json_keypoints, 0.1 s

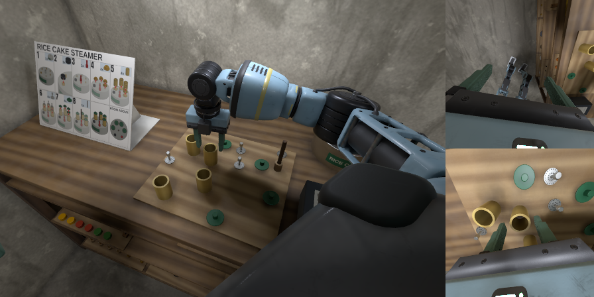R 571 -292 83, 0 0 -100, -77 -64 0, 58. L 376 163 291, 0 0 -100, 28 -96 0, 110. Base. Head -36 45. Camera 170 -48 535, 57 -42 -71, -59 -81 0
{"right": {"points": [571.5, -292.4, 202.5, 601.0, -267.1, 82.4, 541.1, -317.5, 82.6]}, "left": {"points": [376.3, 163.3, 410.9, 394.1, 100.7, 290.9, 358.0, 225.6, 290.8]}, "base": [0.0, 0.0, 0.000], "head": [-0.630, 0.786]}

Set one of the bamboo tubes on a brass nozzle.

{"right": {"points": [571.3, -292.4, 187.5, 601.0, -267.1, 67.5, 541.1, -317.5, 67.6]}, "left": {"points": [376.4, 163.3, 410.9, 394.2, 100.6, 290.9, 358.1, 225.5, 290.8]}, "head": [-0.629, 0.786]}
